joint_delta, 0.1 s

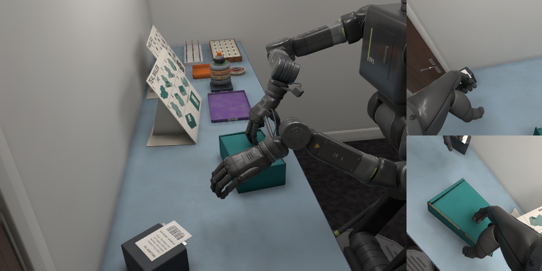R joints 72 10 -81 97 48 -87 66, 437 70 999, -16 -5 -99, 94 28 -17, 68, tips 16 5 125, 24 88 125, 6 88 125, -10 40 66, -22 39 60. L joints 28 35 -10 98 23 -65 43, 592 342 1025, 37 -21 -91, -88 -40 -27, 50, tips 15 -14 124, 20 -79 125, 4 -79 125, -12 -80 122, -27 -82 109. Torso joints 388. Base. Camera 636 1140 1617, 1 -88 -48, -100 4 -8

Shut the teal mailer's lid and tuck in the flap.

R498499499497502501498501t500500500i500500500m500501500l500500500 L553468455435373478524501t500500500m500500500r500500500l500501500 B500500500
